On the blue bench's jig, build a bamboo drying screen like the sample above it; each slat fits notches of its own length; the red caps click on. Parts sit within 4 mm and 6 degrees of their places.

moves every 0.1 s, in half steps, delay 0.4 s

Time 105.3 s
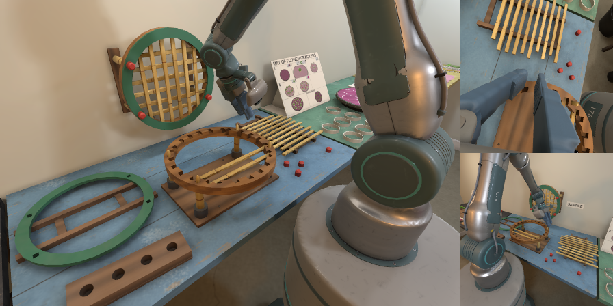C533 R515583440539587530565497424018e541467368

R530530613
R528534615504498501500
R530538613
R528542609504496501500
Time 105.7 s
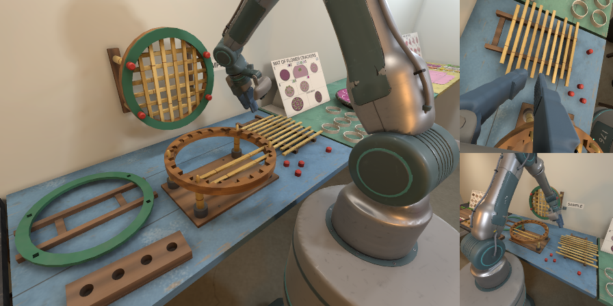C533 R522588469538587531567498425018e540474382

R527546605
R522548588
R515550566
R509542535
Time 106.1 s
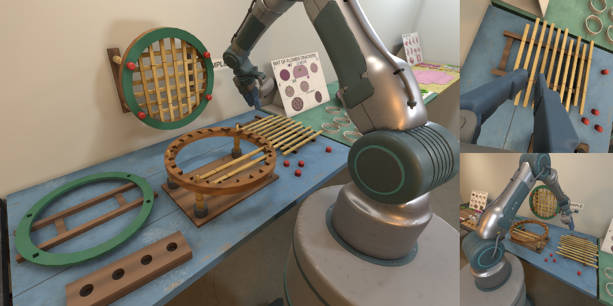C533 R528596493537587532567499426018e540486399

R502530510
R499514499
R497504497
hold
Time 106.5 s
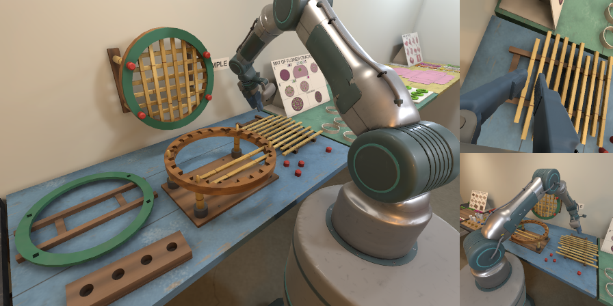C533 R533606511537587533568499426018e541501412

hold
hold
hold
R498498496
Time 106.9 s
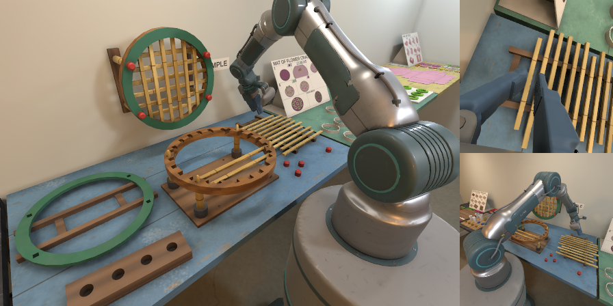C533 R533609512536587534568500427018e541504414

R497498494
hold
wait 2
R504508504
R509524508
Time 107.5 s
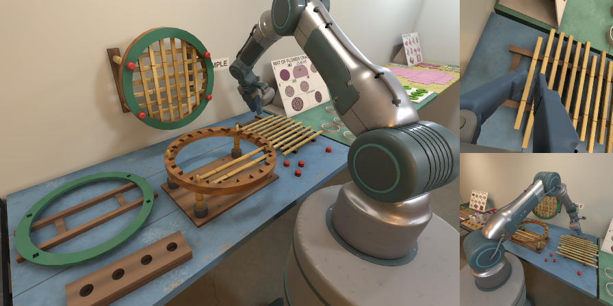C533 R533610511536587534568500427018e541504414

R510542507
R504546504
R501538501
R500524500
R497514500
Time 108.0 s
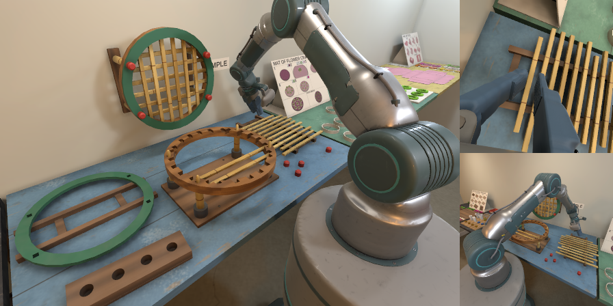C533 R533612512536587534568500427018e541506415

R492510503
R493512502
R497516500
hold
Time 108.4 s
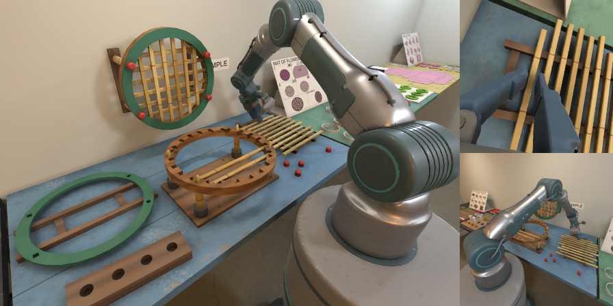C533 R534621513536587534568500427018e540511418

R500500497
hold
R500496497501500499482
hold
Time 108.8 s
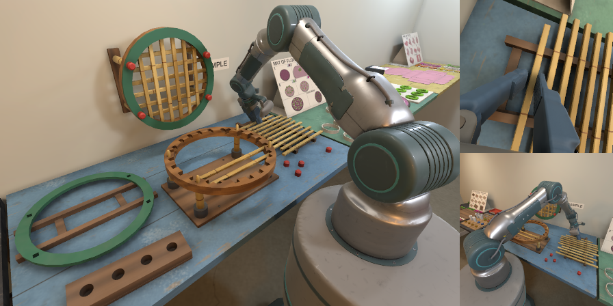C533 R533624514536587534568500427018e539514419

hold
hold
hold
hold
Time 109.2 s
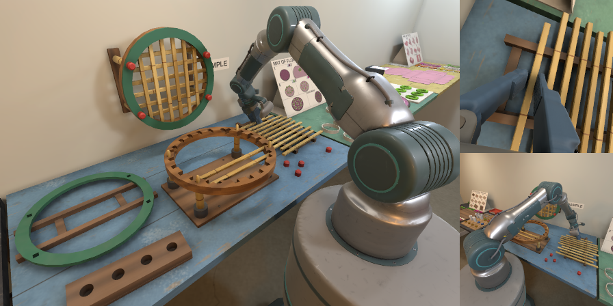C533 R533625514537587534568500427018e539515419

R500484497
R501468496
R499448486
R499434472
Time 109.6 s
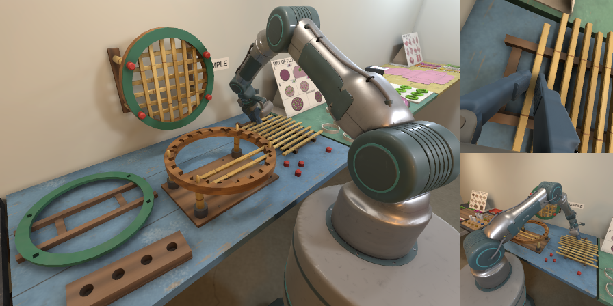C533 R533625514537586534568500427012e539515419

R492422444
R488418416
R481424396499502499500
R474436389
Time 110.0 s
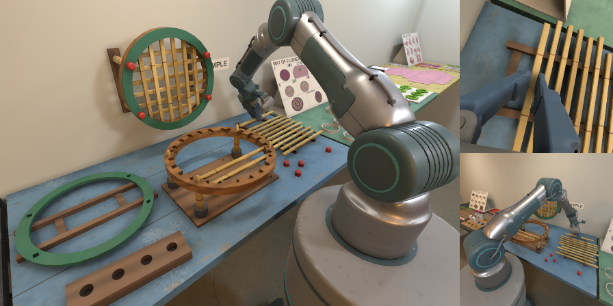C533 R533618513537586534568500427012e540510417

R468446387496504499500
R464450386
R458454386
R452460386499504499500
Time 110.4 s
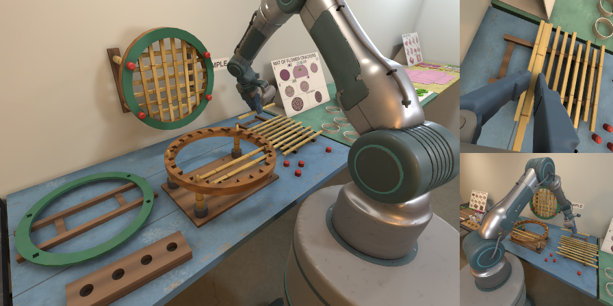C533 R530601495537586535568501427012e540492404

R445464388
R437468390496504499500
R431472394
R424478399
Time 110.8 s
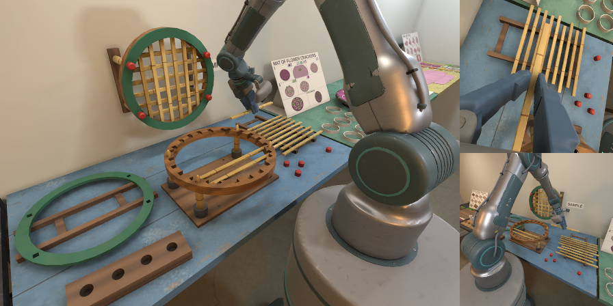C533 R522591470538586533567500426012e539478388

R417484404498502499500
R409490410498504499500
R401502419
R402516429497502500500
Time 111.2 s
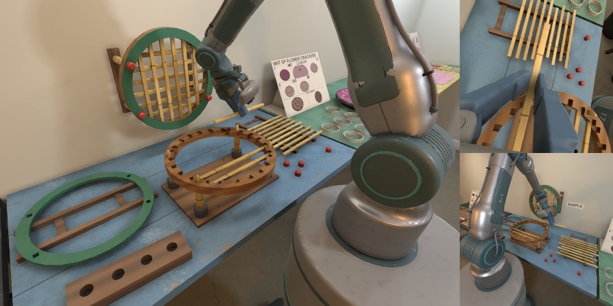C533 R508585447539586532565498424012e536472374

R418532448
R441544468
R469542487
R490532497
